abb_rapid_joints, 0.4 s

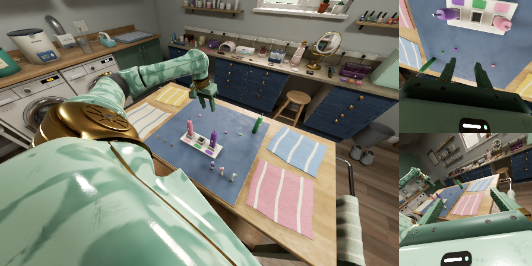R joints -35 26 40 126 -76 69 -81, 311 -328 247, 70 71 -4, 69 -69 -23, 110. L joints 43 72 -36 103 112 -101 65, 450 419 208, 21 -14 -97, -17 97 -18, 44. Torso joints 426. Base. Camera 89 60 600, 43 50 -75, 76 -65 0
T_ROB_R: MoveAbsJ [-35.4,26.4,39.7,125.7,-76.0,69.1,-81.3], vmax, fine, tool0;
T_ROB_R: g_MoveTo 110.0;
T_ROB_L: MoveAbsJ [42.9,72.3,-35.5,102.9,111.7,-100.5,65.0], vmax, fine, tool0;
T_ROB_L: g_MoveTo 44.1;
Set_torso [425.8];
Set_base [0.0,0.0,0.0];

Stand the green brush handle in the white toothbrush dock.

T_ROB_R: MoveAbsJ [-35.4,26.4,39.7,125.6,-75.9,69.2,-81.4], vmax, fine, tool0;
T_ROB_L: MoveAbsJ [62.6,63.1,-52.1,99.7,106.2,-100.5,62.4], vmax, fine, tool0;
Set_base [0.0,0.1,0.0];
